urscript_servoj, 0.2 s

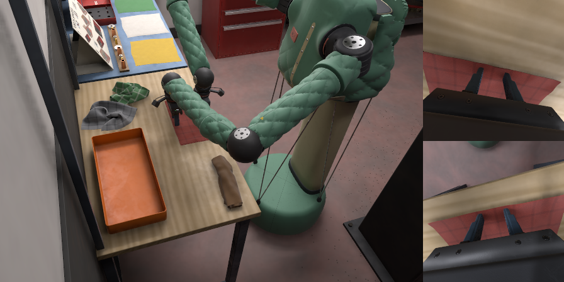R joints 102 25 -129 123 -104 57 -80, 569 -34 866, 5 0 -100, 0 100 0, 44. L joints 76 26 -95 103 77 -83 -101, 685 -33 866, -5 0 -100, 0 -100 0, 44. Torso joints 733. Base. Camera 967 1176 2011, -25 -65 -72, -95 31 5
servoj([1.7767, 0.4391, -2.2460, 2.1543, -1.8192, 0.9896, -1.3994]) # right
rq_move(152) # right
servoj([1.3283, 0.4508, -1.6619, 1.8052, 1.3509, -1.4435, -1.7633]) # left
rq_move(153) # left
set_torso([0.733])
set_base([0.000, 0.000, 0.0000])

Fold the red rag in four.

servoj([1.7704, 0.4366, -2.2471, 2.1488, -1.8244, 0.9876, -1.3981]) # right
servoj([1.3240, 0.4488, -1.6640, 1.8001, 1.3468, -1.4398, -1.7655]) # left
set_base([0.000, 0.000, 0.0001])
